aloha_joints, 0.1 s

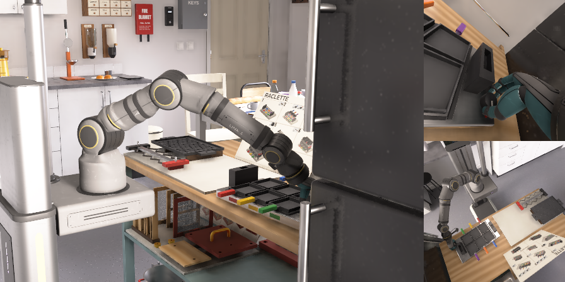R joints 62 52 15 73 19 23 -45, 477 -427 909, 4 0 -100, 90 -43 3, 25, tips 12 19 105, 20 58 105, 4 57 106. Torso joints 577. Base. Camera -505 -1401 1409, 54 81 -22, 83 -56 0
[1.075, 0.900, 0.266, 1.278, 0.328, 0.409, -0.788, 0.32, 0.012, 0.019, 0.105, 0.020, 0.058, 0.105, 0.004, 0.057, 0.106, 0.577, 0.000, 0.000, 0.000]

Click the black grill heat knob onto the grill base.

[1.073, 0.896, 0.264, 1.281, 0.328, 0.411, -0.785, 0.34, 0.012, 0.018, 0.105, 0.020, 0.060, 0.105, 0.004, 0.059, 0.106, 0.577, 0.000, 0.000, 0.000]
